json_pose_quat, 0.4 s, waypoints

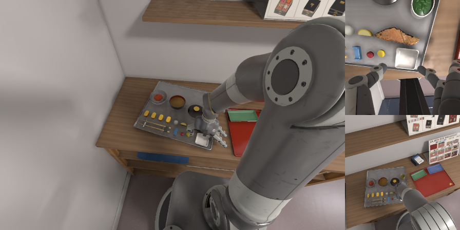R 383 82 71, -1 0 -100, -6 -100 0, 80, tips 0 -53 176, 30 123 159, 0 51 178, -30 125 157. Base. Camera 11 171 766, 56 11 -82, 19 -98 0
{"arm": {"position": [0.383, 0.082, 0.071], "rotation": [0.002, -1.000, 0.030, 0.003], "gripper": 0.080, "thumb": [0.000, -0.053, 0.176], "index": [0.030, 0.123, 0.159], "middle": [0.000, 0.051, 0.178], "ring": [-0.030, 0.125, 0.157]}, "base": [0.000, 0.000, 0.000]}

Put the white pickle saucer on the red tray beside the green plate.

{"arm": {"position": [0.386, 0.069, 0.066], "rotation": [0.001, -0.998, 0.064, 0.000], "gripper": 0.081, "index": [0.030, 0.125, 0.157]}}
